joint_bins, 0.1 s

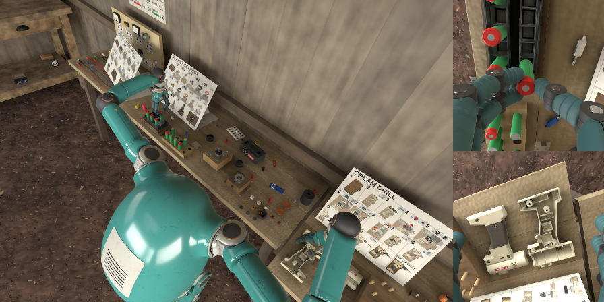R joints 119 138 -60 120 123 -112 -56, 257 -466 223, 0 0 -100, 27 96 0, 126, tips 0 -75 146, 12 74 147, -12 74 147. L joints 107 117 -79 89 -73 91 -3, 411 583 108, 1 -1 -100, 100 -1 1, 8, tips 0 13 146, 12 -12 146, -12 -12 146. Torso joints 356. Base. Camera -263 -408 1075, 55 41 -73, 68 -72 11

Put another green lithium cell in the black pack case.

128 128 128 128 128 128 128 255 128 128 128 128 128 128 128 128 128 128 128 128 128 128 127 128 0 128 128 128 128 128 128 128 128 128 128 128 128 128
